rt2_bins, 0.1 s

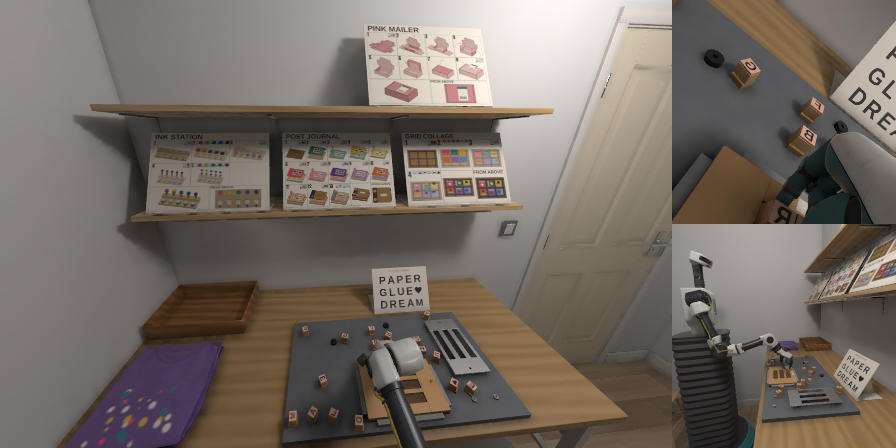R 519 -299 58, 0 0 -100, 98 -19 0, 9, tips 15 30 124, 15 63 125, 7 45 63, -10 43 56, -22 42 51. Base. Camera 80 -28 757, 90 -24 -37, -26 -96 0

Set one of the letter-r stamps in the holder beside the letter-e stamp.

0 128 128 130 128 128 128 224 128 128 128 128 128 128 128 128 128 128 128 128 128 128 128 128 128 128
